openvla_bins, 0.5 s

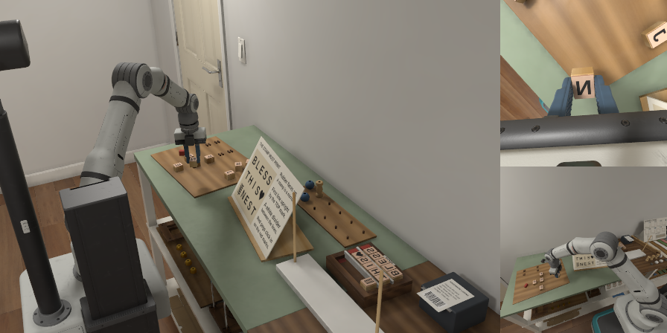R -212 -26 1948, 5 88 47, 100 -5 -3, 27. Base. Camera 978, -5 -89 -46

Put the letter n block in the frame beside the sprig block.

205 117 42 130 162 144 0 128 128 128
